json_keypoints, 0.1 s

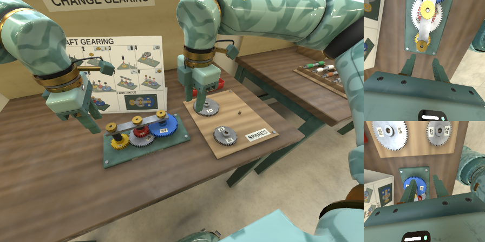R 481 -164 161, 0 0 -100, -98 -18 0, 43. L 517 113 145, 1 0 -100, -100 3 -1, 43. Base. Camera 217 -28 414, 62 -23 -75, -35 -94 0
{"right": {"points": [480.6, -164.9, 281.3, 511.8, -158.6, 161.3, 449.7, -170.2, 161.2]}, "left": {"points": [515.9, 113.2, 264.7, 485.1, 113.7, 144.5, 548.3, 111.7, 144.9]}, "base": [0.0, 0.0, 0.000]}

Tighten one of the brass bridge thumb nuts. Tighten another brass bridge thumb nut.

{"right": {"points": [467.4, -191.9, 284.7, 498.0, -186.2, 164.6, 435.8, -197.8, 164.8]}, "left": {"points": [490.6, 155.3, 275.1, 460.0, 156.3, 154.9, 523.2, 154.2, 155.4]}}
